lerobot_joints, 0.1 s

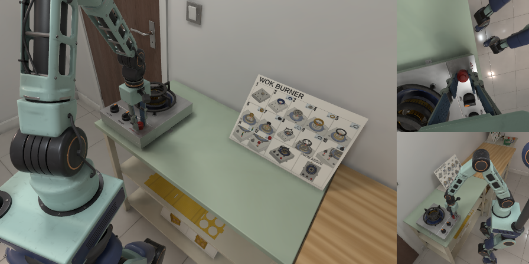R joints -13 26 -9 123 8 32 107, 425 39 98, 0 0 -100, -95 32 0, 29. Torso joints 375. Base. Camera -206 -373 739, 71 19 -68, 32 -95 7
{"j1.pos": -13.1, "j2.pos": 25.9, "j3.pos": -8.7, "j4.pos": 123.1, "j5.pos": 7.7, "j6.pos": 31.5, "j7.pos": 107.0, "grip.pos": 21, "t1.pos": 375.2, "forward.pos": 0.0, "left.pos": 0.0, "turn_left.pos": 0.0}

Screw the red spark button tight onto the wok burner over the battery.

{"j1.pos": -19.4, "j2.pos": 26.6, "j3.pos": -15.7, "j4.pos": 122.7, "j5.pos": 13.4, "j6.pos": 32.7, "j7.pos": 128.4, "grip.pos": 17, "t1.pos": 375.3, "forward.pos": -0.1, "left.pos": 0.0, "turn_left.pos": 0.0}
